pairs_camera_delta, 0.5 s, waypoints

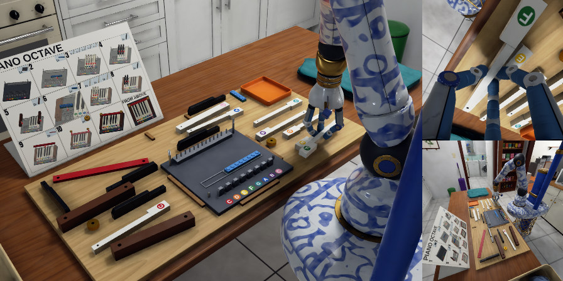R 291 -23 1209, 2 80 60, -75 -38 54, 12, tips 0 -16 147, 11 8 145, -11 8 145. Base. Camera 765, -2 -81 -59

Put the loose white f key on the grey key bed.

position x=-106 y=+8 z=-43 rotation rx=-0.6 ry=-24.5 rz=-18.7 grip=-12 thumb thumb_x=+0 thumb_y=+9 thumb_z=-4 index index_x=-1 index_y=-6 index_z=-2 middle middle_x=+1 middle_y=-6 middle_z=-2 | base forward=+0 left=+0 turn_left=+0.0
